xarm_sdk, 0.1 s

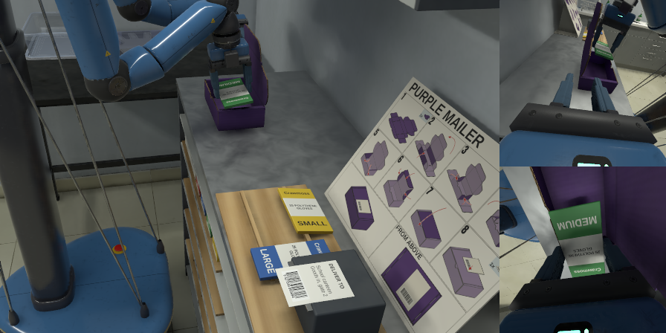R 428 -67 101, 13 0 -99, 99 0 13, 73. L 502 193 125, 2 -97 -26, -100 -2 -2, 36. Base. Camera 170 -1210 637, 22 81 -55, 97 -24 4
right.set_servo_cartesian([427.9, -67.5, 100.5, 172.8, 0.1, 90.1])
right.set_gripper_position(656)
left.set_servo_cartesian([501.6, 192.8, 125.0, -176.5, -75.0, -92.2])
left.set_gripper_position(327)
base.move(0.0, 0.0, 0.0)

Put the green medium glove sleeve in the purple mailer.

right.set_servo_cartesian([431.6, -22.4, 96.3, 173.8, 0.0, 90.1])
right.set_gripper_position(624)
left.set_servo_cartesian([501.6, 192.8, 125.0, -176.6, -74.8, -92.0])
base.move(-0.1, 0.1, 0.0)
